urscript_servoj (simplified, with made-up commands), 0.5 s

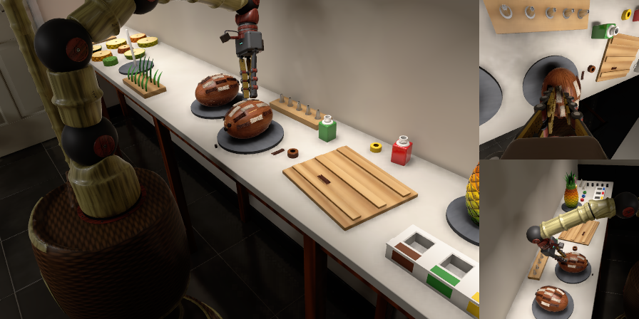R joints -24 4 58 51 -17 92 24, 539 141 981, -25 -44 -86, 12 -90 43, 18. Torso joints 123. Base. Camera 40 -921 1510, 31 77 -55, 89 -44 -11
servoj([-0.4276, 0.0686, 1.0141, 0.8858, -0.3048, 1.6091, 0.4181])
rq_move(220)
set_torso([0.123])
set_base([0.000, 0.000, 0.0000])

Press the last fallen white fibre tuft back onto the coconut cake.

servoj([-0.4565, 0.0937, 1.0111, 0.8795, -0.3139, 1.6128, 0.4461])
set_base([0.000, 0.000, -0.0002])
